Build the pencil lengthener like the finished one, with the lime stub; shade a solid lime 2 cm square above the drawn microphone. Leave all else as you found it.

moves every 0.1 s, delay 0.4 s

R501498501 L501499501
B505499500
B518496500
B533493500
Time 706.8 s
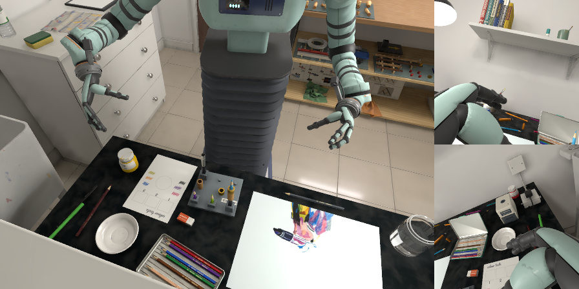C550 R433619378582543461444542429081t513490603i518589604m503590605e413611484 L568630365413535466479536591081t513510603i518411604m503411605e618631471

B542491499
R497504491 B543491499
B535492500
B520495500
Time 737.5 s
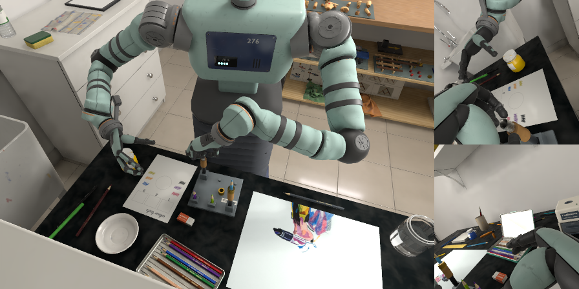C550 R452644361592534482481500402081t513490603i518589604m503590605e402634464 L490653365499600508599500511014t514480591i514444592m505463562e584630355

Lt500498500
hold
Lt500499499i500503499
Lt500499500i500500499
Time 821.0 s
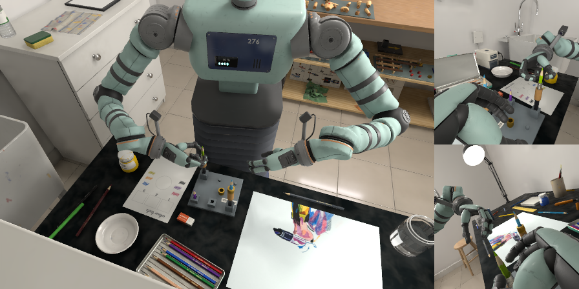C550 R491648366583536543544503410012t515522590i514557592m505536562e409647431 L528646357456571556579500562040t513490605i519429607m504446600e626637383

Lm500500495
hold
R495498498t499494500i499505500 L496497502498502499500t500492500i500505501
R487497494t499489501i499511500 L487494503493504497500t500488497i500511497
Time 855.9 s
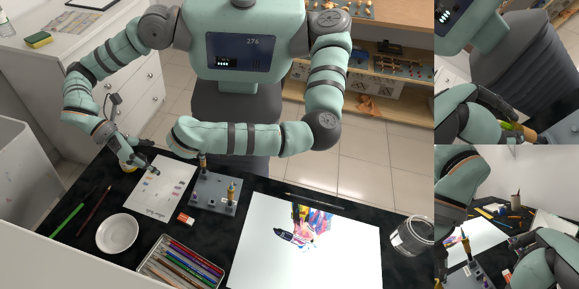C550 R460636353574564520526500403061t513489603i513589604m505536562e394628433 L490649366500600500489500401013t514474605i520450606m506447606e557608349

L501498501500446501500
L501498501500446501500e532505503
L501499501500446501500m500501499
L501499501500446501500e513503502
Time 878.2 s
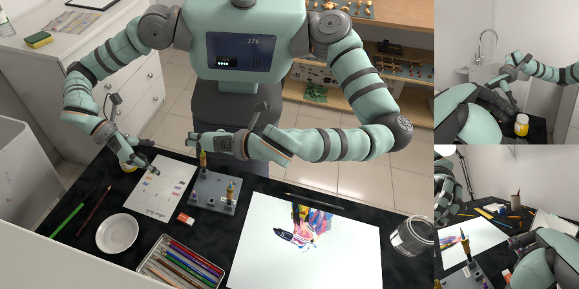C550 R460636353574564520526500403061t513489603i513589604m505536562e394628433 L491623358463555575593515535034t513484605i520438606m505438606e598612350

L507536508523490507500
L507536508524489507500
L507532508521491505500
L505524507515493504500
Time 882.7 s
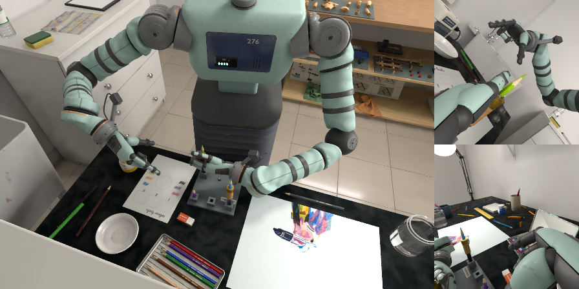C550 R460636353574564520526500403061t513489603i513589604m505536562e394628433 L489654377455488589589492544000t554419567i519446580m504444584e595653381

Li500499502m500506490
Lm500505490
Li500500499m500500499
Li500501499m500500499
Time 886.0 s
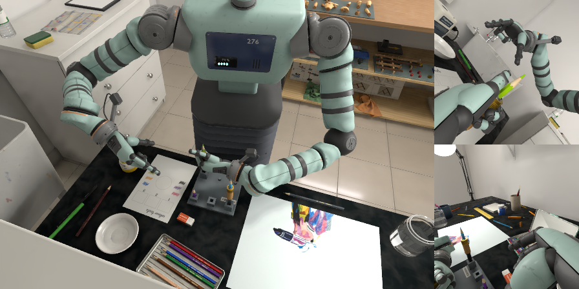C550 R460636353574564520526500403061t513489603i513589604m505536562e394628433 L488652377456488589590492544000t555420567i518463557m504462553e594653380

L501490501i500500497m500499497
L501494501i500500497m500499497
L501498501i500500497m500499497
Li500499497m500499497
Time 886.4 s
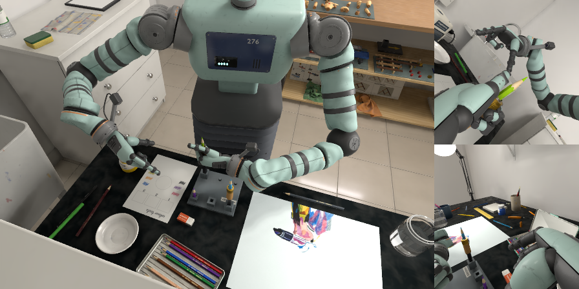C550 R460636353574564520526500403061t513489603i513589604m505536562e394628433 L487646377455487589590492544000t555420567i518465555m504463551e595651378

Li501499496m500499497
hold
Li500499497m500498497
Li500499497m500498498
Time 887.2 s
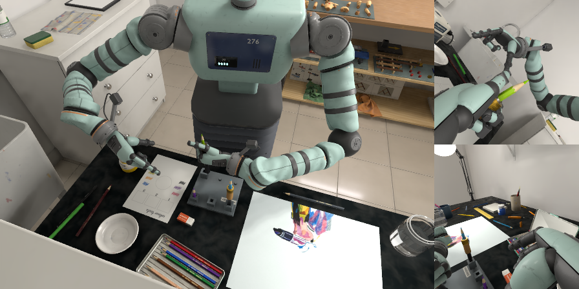C550 R460636353574564520526500403061t513489603i513589604m505536562e394628433 L487644377456488589590492544000t555420567i519467552m504465545e596651377

Rt500496499i501506498m499502508
Rt500489494i502513493m498517526
Rt499484490i504518488m498549534
Rt499484488i504518487m499569520
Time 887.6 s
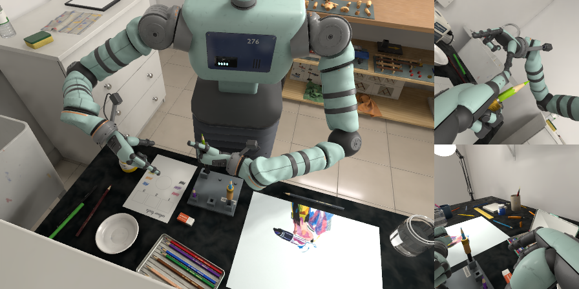C550 R460636353574564520526500403061t513489603i513589604m505536562e394628433 L487644377456488589590492544000t555420567i519467551m504465545e596651377

Rt500490491i503511490m500555504
Rt501495494i501505495m500530494
Rm500512495
Rm500506497
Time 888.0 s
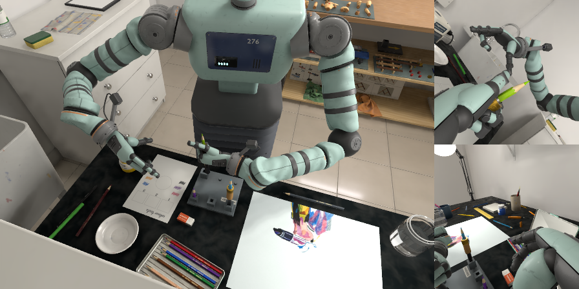C550 R460636353574564520526500403081t512477597i516602597m503564595e394628433 L487644377456488589590492544000t555420567i518467551m504465545e596651377

L501496500498500500500
L502489498495500501500
L504484495490499501500
L508482491482498502500
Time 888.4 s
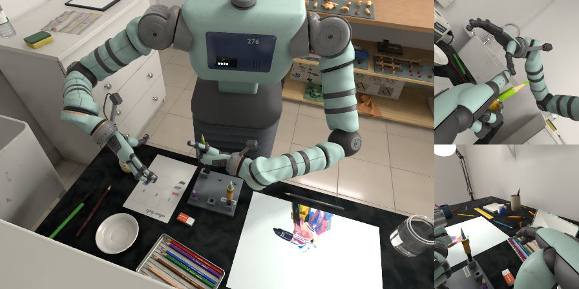C550 R460636353574564520526500403081t513469589i518610590m503609592e394628433 L487644377456488589590492544000t555420567i518467551m504465545e596651377

L510482489477497503500
L511483488475496503500
L511483488474497503500
L511483488473497503500
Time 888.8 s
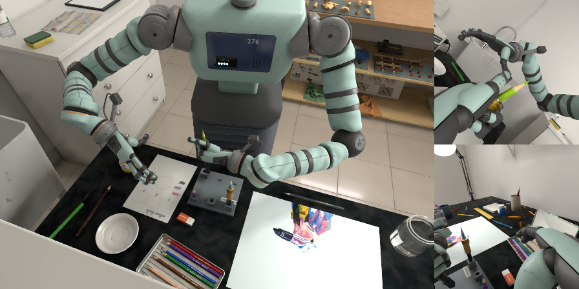C550 R460636353574564520526500403081t513469589i518610590m503610591e394628433 L488640375455498589589498545000t555420567i518467551m504465545e597648374

L511483488473497503500
L511483488472497503500e512484491
L511483488472496503500
L511483489472496503500
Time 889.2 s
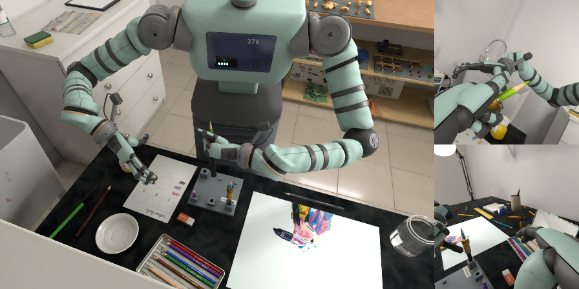C550 R460636353574564520526500403081t513469589i518610590m503610591e394628433 L492634369450528582586521546000t555420567i518467551m504465545e601642370

L511484489472497503500
L512485488473497503500
R505498499500501502500 L513490486474498502500
R517498494500504506500 L516499481476499500500
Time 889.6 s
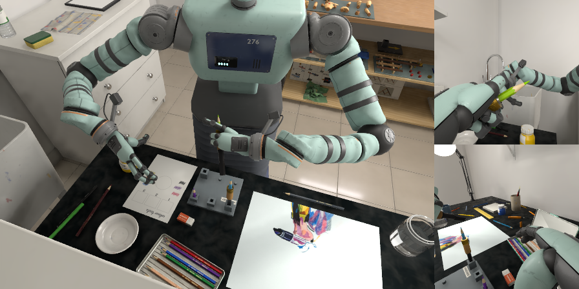C550 R460636353574564520526500403081t513469589i518610590m503610591e394628433 L497628363443556560582544537000t555420567i518467551m504465545e607635366

R528498489501506510500 L519508475478500498500
R535498486501508512500e505493461 L521515471480501497500
R539498485501509513500e512496453 L521518471481501496500
R542497484501510514500e519496446 L521518472482501495500
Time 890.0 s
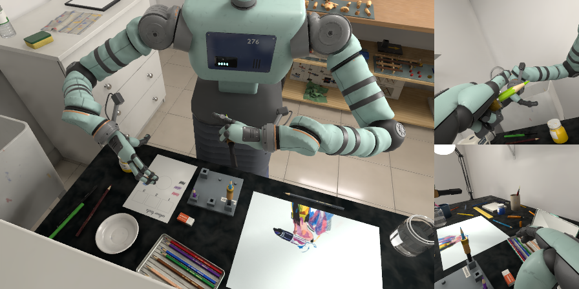C550 R461636353573566519524501403081t513469589i518610590m503610591e394627432 L502624355439573531579559518000t555420567i518467551m504465545e611631365

R543497484500510514500e526494441 L521518472482501495500
R543497484500510514500e534492439 L521519472481501495500
R543497483501510515500e541490439 L521519471480501495500
R543497483501510515500 L522518470480501495500
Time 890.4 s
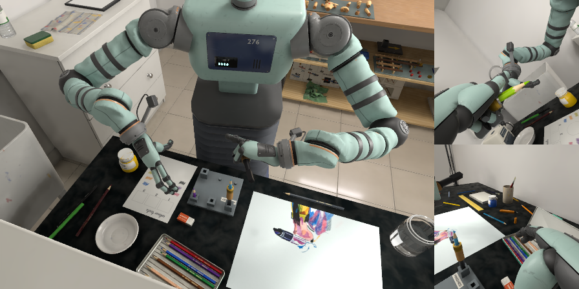C550 R476637346561578513512507401081t513469589i518610590m503610591e395624417 L510632342442581508581558499000t555420567i518467551m504465545e615632368

R543499484501510514500 L522520470481501495500
R542501485501510514500 L522520470481501495500
R537507486501510515500 L521520470480501495500
R530516489501509514500 L521520470480501495500
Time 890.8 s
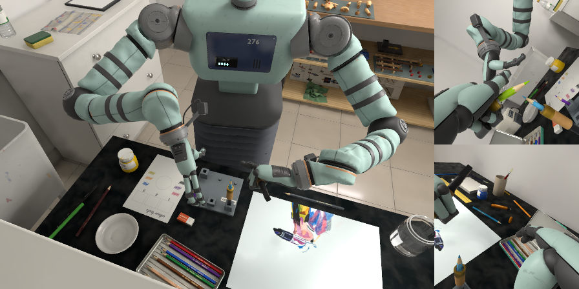C550 R494637337544590507495510401081t513469589i518610590m503610591e409621390 L519641327447584485585550482000t555420567i518467551m504465545e616633370

R524525491501509513500 L521519471480500495500
R522532492501510514500 L519519473481500495500
R522536492501510514500 L518519473482501496500
R522538492501510514500 L517519474483501496500
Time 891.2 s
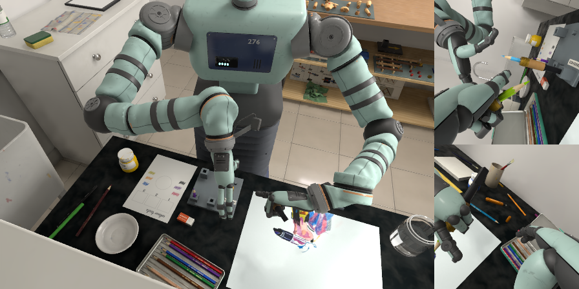C550 R511640329524597504478510403081t513469589i518610590m503610591e432612370 L529650312452579462587537467000t555420567i518467551m504465545e616636373

R520537493501509513500 L514519479486500496500
R517534495501508512500 L508518489492499497500
R513531496501506509500 L502517496496499499500
R507526498500504504500 L500515500
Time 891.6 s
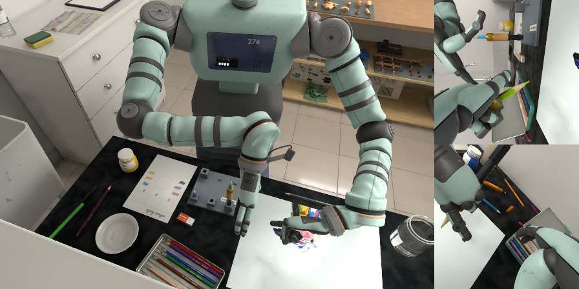C550 R521655325503600505462505408081t513469589i518610590m503610591e453612364 L537660299455568442588522457000t555420567i518467551m504465545e613640375

R502523500500502501500 L499510501
R499519502500500500500 L499504501
R499513502
hold
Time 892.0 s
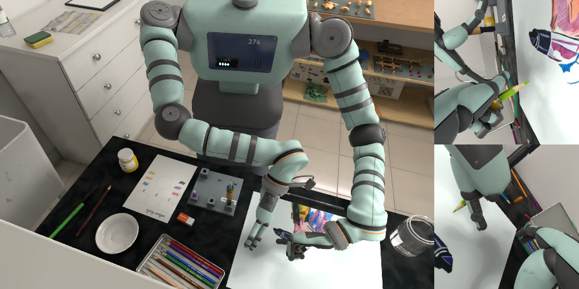C550 R527670322486599507452500412081t513469589i518610590m503610591e473615366 L541668293456562435588515455000t555420567i518467551m504465545e609644376

hold
R499499501
hold
hold
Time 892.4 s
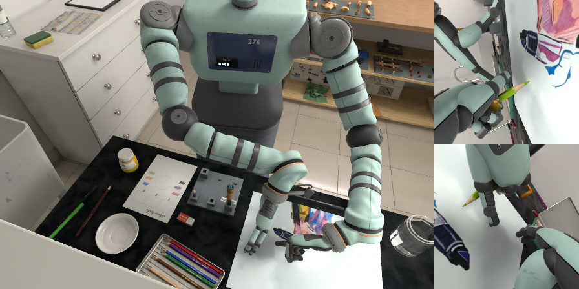C550 R528677321486599507452499413081t513469589i518610590m503610591e477619368 L541671293457562435588515455000t555420567i518467551m504465545e608645376

hold
hold
R497498502 L498497501
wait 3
R499500501 L499500501
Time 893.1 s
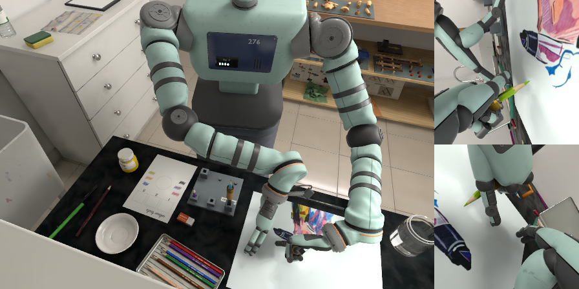C550 R527678321486599507452499413081t513469589i518610590m503610591e477619368 L541670293457562435588515455000t555420567i518467551m504465545e608645376

R499503501 L498502501
R499505502 L498503501499501499500
R499506502501500500500 L498503501
R499505501
R499504501500500499500
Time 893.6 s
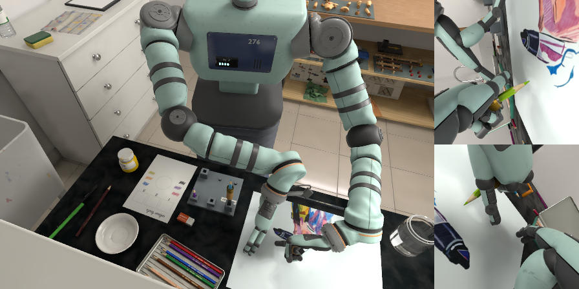C550 R527678321486599507452500413081t513469589i518610590m503610591e476619368 L540671293457562435588515455000t555420567i518467551m504465545e608645376

hold
Rt500500501
Ri501499501m501500501
R499503501t501500501
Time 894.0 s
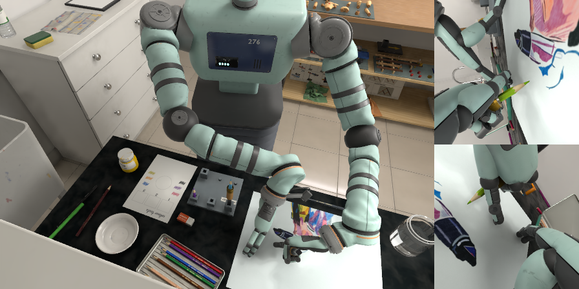C550 R527681322486599508452500413081t513469588i517611589m503611590e477620369 L540672293456562435588514454000t555420567i518467551m504465545e607646376

Ri502499501
hold
Rm502500501 L500501500
L499503501
L493501503
Rt502500501i502498501 L490501504
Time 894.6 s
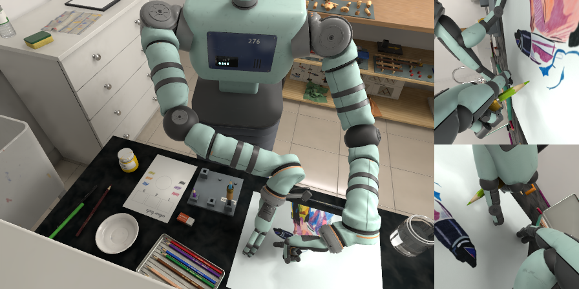C550 R527681322487599508451500413081t512469589i517611589m503611590e477621369 L540672293456562435588514454000t555420567i518467551m504465545e606646376

L498500500499500500500
Rm502500501 L507500497
L512500495
L512500496
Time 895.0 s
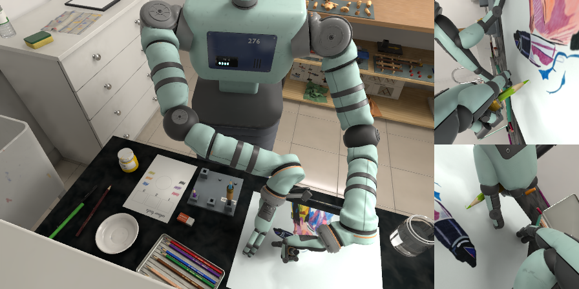C550 R527681322487599507451500413081t512469589i517611589m503611591e477621369 L538673294457562435588514455000t555420567i518467551m504465545e606646376

L502500500
L491500503
Rt502501500i501499502 L486500505
Rm502499501 L487500504
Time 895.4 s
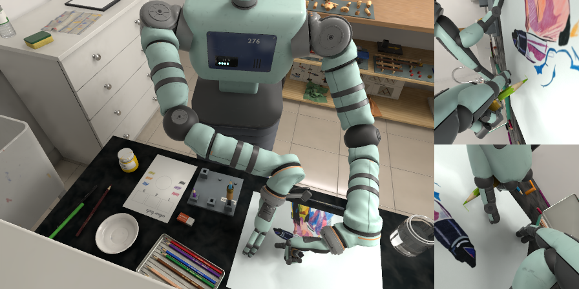C550 R527680321487599508451500413081t513468589i518610589m503611591e477621369 L541673293457562435588514455000t555420567i518467551m504465545e606646376

L497500501
L507500498
L512500496
L512500496
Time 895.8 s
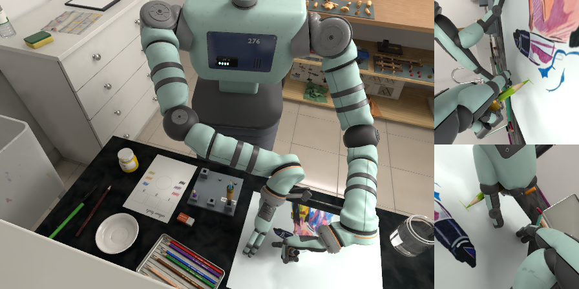C550 R527680322487599508451500413081t512469589i518610590m503611591e477621369 L538673294457562435588514454000t555420567i518467551m504465545e606646376

Ri500498501 L502500499
Rt503501501m503499501 L492500502
L492500503
hold
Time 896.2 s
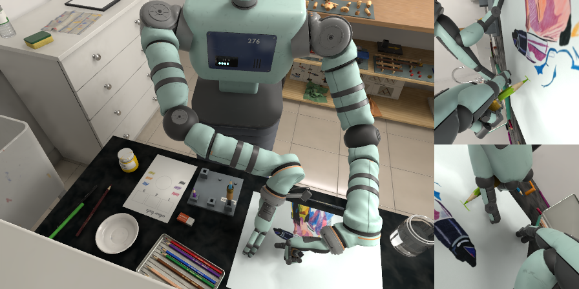C550 R527681322486599507452500413081t512469588i518611590m503611591e477621369 L541673293457562435588514455000t555420567i518467551m504465545e606646376

Rt503501502
hold
hold
Ri500497502 L492501503
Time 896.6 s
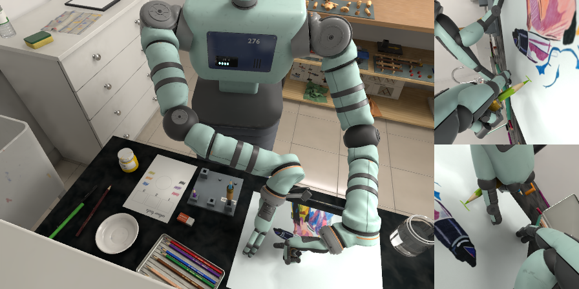C550 R527681322486599507452500413081t513469588i518610589m503611591e477621369 L540673293457562435588514455000t555420567i518467551m504465545e606646376

Rm503498502 L488501505
L497501502
L509501498
Ri499497502m503498501 L514501495
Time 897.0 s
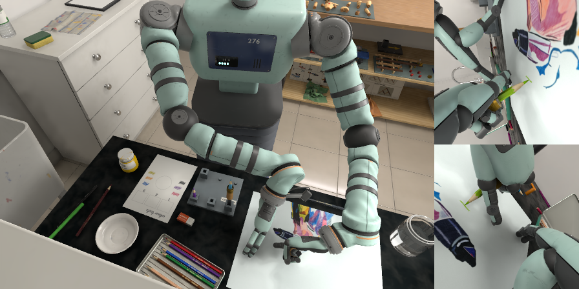C550 R527680322487599507452500413081t513469589i518610589m503611591e477621369 L540673293457562435588514455000t555420567i518467551m504465545e606646376

L513501495
R499504501 L503500499
L491500503
L484501506
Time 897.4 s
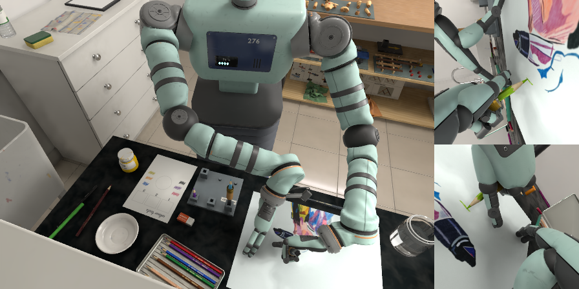C550 R527680322487599507452500413081t513469589i518610590m504611591e477621369 L540673293457562435588514455000t555420567i518467551m504465545e606646376

L485501506
L496501501
Ri499497502 L508501497
L514500495
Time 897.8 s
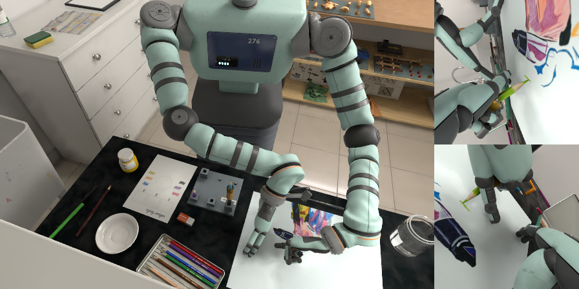C550 R527680322487599508452500413081t513469589i518610589m503611591e477621369 L540673293457562435588514455000t555420567i518467551m504465545e606646376

L514500495
Rm503497502 L503501499
L490501503
L484500505
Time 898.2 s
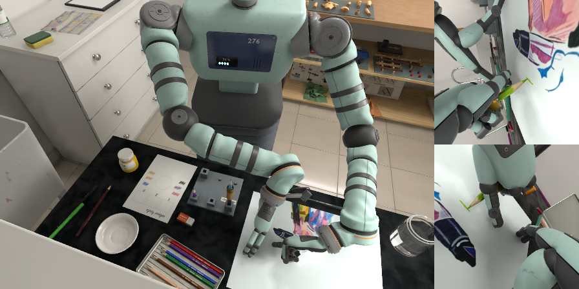C550 R527680322487599508452500412081t513469589i518610589m503611590e477621369 L540673293457562435588514455000t555420567i518467551m504465545e606646376

Ri498497502 L485500505
L496501502
L509501497
L515501495
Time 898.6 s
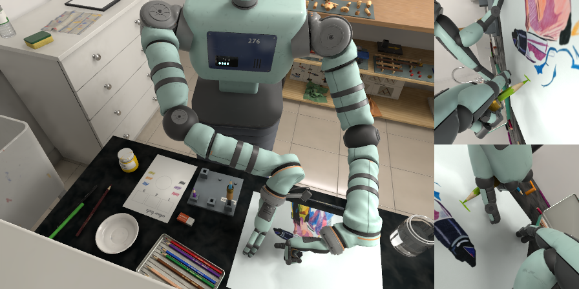C550 R527680322487599508452500413081t513469589i518610589m503611591e477621369 L540673293457562435588514455000t555420567i518467551m504465545e606646376

L514500495
L502500499
L490501503
L484501506
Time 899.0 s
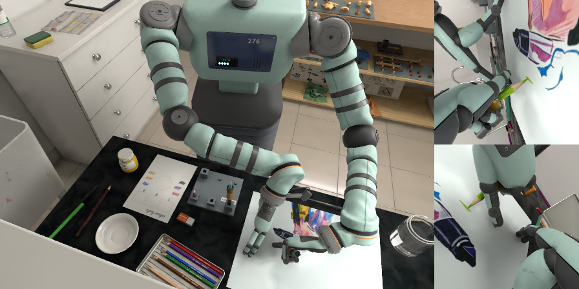C550 R527680322487599508452500412081t513469589i518610589m503611591e477621369 L540673293457562435588514455000t555420567i518467551m504465545e606646376

L485501506
L496501501
Ri499497503 L509501497
L515500495
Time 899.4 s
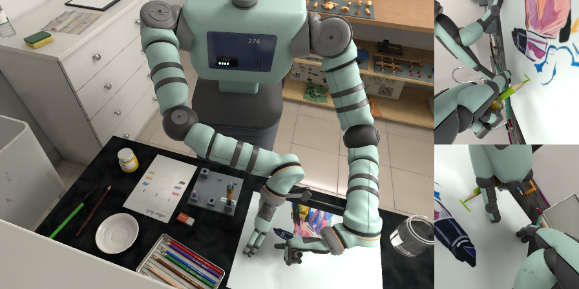C550 R527680322487599508452500412081t513469589i518610589m503611591e477621369 L540673293457562435588514455000t555420567i518467551m504465545e606646376

L513500495
L502501499
Rm502497502 L491501503
L491501504
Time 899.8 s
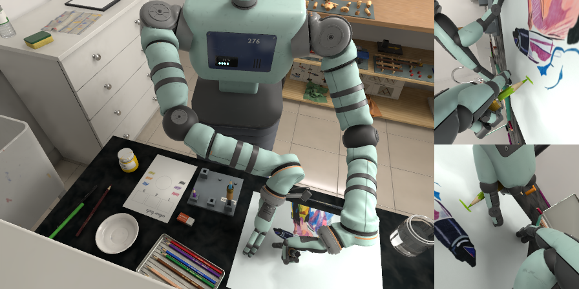C550 R527680322487599507452500412081t513469589i518610590m503611591e477621369 L540673293457562435588514455000t555420567i518467551m504465545e605646376

L496501502
Ri500496502
hold
Rm501497502 L497501501
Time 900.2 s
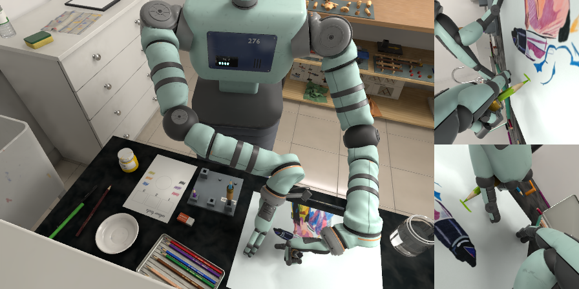C550 R527680322487599507452500412081t513469589i517610590m504611591e477621369 L540673293457562435588514454000t555420567i518467551m504465545e606646376

Ri500497502 L492501503
L488500504
L497500501
L509501497
L515501495
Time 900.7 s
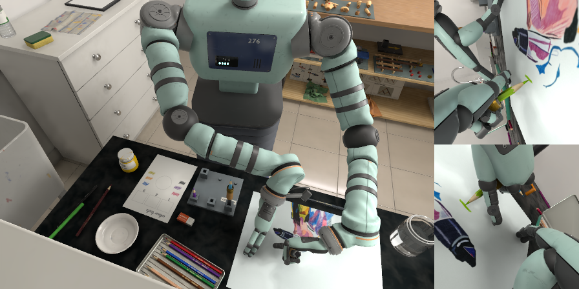C550 R527680322486599507452500412081t513469589i517610590m504611591e477621369 L539673293457562435588514455000t555420567i518467551m504465545e605646376

Rm500497502 L513501496
L502501499
L490500503
L484500506
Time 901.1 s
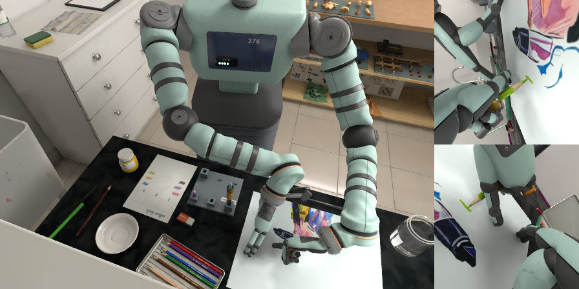C550 R527680322486599507452500412081t513469589i517610590m504611591e477621369 L540673293457562435588514455000t555420567i518467551m504465545e605646376

L485501505
Ri501497502 L496501501
Rm500498502 L509500497
L515501495
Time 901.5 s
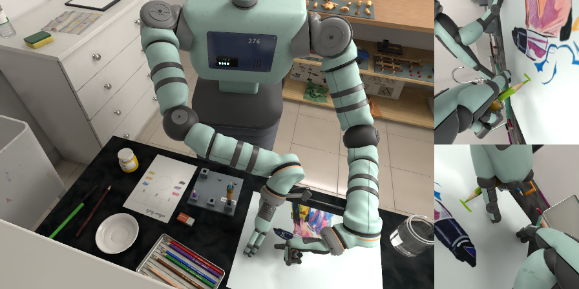C550 R527680322486599507452500412081t513469589i517610590m504611591e477621369 L540673293457562435588514455000t555420567i518467551m504465545e605646376

L513501496
Rm499498502 L502500499
L490500503
L484501506
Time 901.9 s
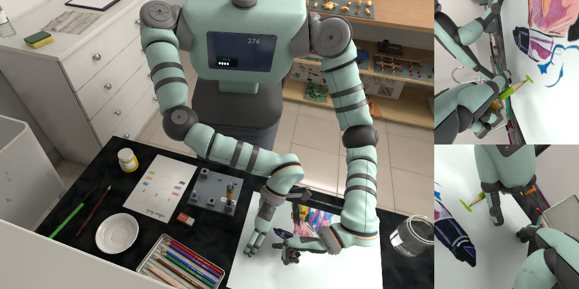C550 R527680322487599507452500412081t513469589i517610590m504611591e477621369 L540673292457562435588514455000t555420567i518467551m504465545e605646376

L485501506
L496501502
L508501497
L515501494
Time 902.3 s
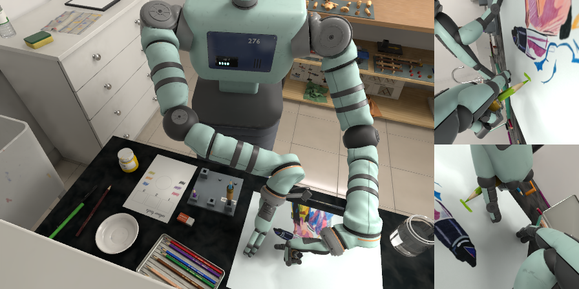C550 R527680322486599507452500412081t513469589i517610590m504611591e477621369 L539673292457562435588514455000t555420567i518467551m504465545e605646375

L514500495
Ri502498502 L502500499
L490501504
L484501506e497502501
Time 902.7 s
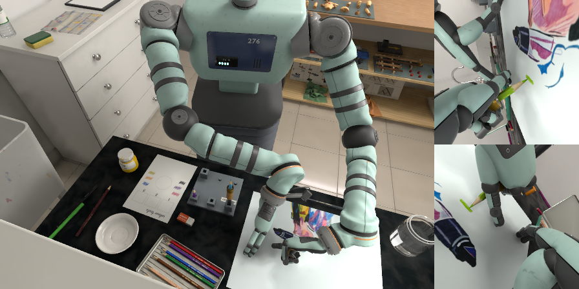C550 R527680322486599507452500412081t513469589i517610590m504611591e477621369 L540673292457562435588514455000t555420567i518467551m504465545e605646376

Rm499497501 L485501505
L496500501
L508500497
Rt503501501 L515501495
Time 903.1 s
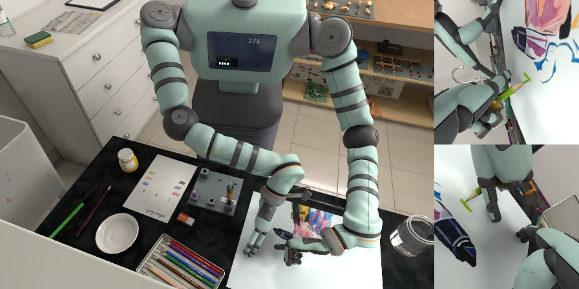C550 R527680322486599507452500412081t513469589i518610590m504611591e477620369 L539673293457562435588514455000t555420567i518467551m504465545e605646375

L514501495
L502500499
L490500504
L484501506
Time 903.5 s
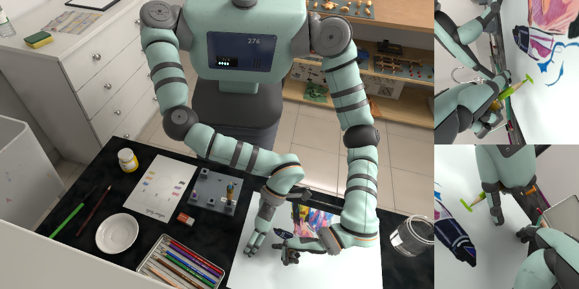C550 R527680322487599507452500412081t513469589i518610590m504610591e477620369 L540673292457562435588514454000t555420567i518467551m504465545e605645375

L485501505
Rm499498501 L496500501
L508500497
Rm499498502 L514501495
